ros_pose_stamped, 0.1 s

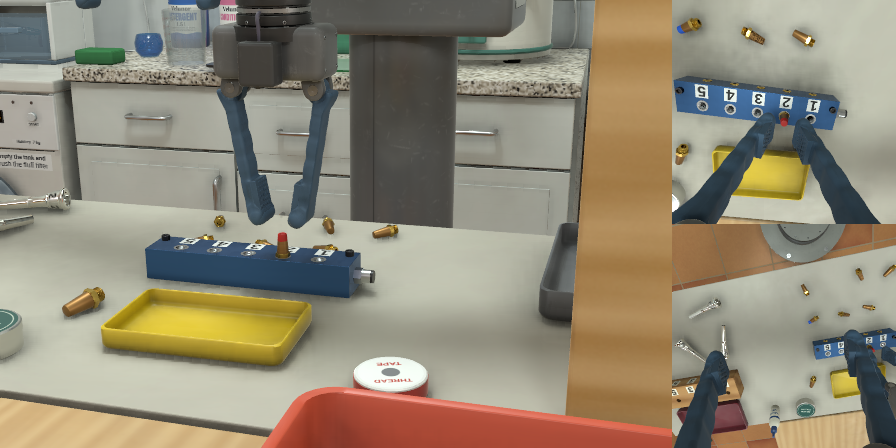R 373 -183 252, 0 0 -100, 0 100 0, 124. L 502 9 76, 0 0 -100, 1 100 0, 21. Camera 1220 293 300, -91 -29 -30, -30 95 -1
right_pose: {position: {x: 0.3730, y: -0.1834, z: 0.2517}, orientation: {x: -0.001, y: -1.000, z: -0.001, w: 0.000}}
right_gripper: {position: 0.1240}
left_pose: {position: {x: 0.5024, y: 0.0094, z: 0.0760}, orientation: {x: -0.004, y: -1.000, z: -0.002, w: 0.001}}
left_gripper: {position: 0.0205}

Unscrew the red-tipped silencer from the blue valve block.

left_pose: {position: {x: 0.5031, y: 0.0101, z: 0.0540}, orientation: {x: -0.004, y: -1.000, z: -0.002, w: 0.000}}
left_gripper: {position: 0.0201}
